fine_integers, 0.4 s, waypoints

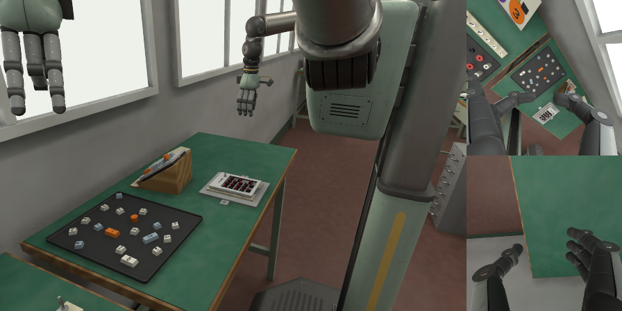R 414 -333 172, -1 0 -100, 1 100 0, 72, tips 0 -45 145, 23 44 147, 0 44 147, -23 44 147. L 501 449 391, 24 -12 -96, 72 -65 26, 25, tips 0 22 129, 23 -101 131, 0 -20 130, -23 -103 129. Base. Camera 51 759 479, 33 -85 -41, -93 -38 3
41432,-33287,17215,-89,-31358,46,7170,0,-4494,14514,2303,4449,14694,0,4447,14695,-2303,4405,14706,50133,44905,39124,26663,11989,2484,2454,0,2216,12932,2303,-10086,13079,0,-2008,13043,-2303,-10256,12884,0,0,0

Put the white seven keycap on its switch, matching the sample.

41437,-33266,17249,-88,-31361,47,7169,0,-4530,14514,2303,4436,14682,0,4450,14639,-2303,4461,14778,46536,49921,36421,22944,16899,1863,2430,0,2209,12880,2303,-10318,12853,0,-2036,13056,-2303,-10263,12875,-3,7,-2
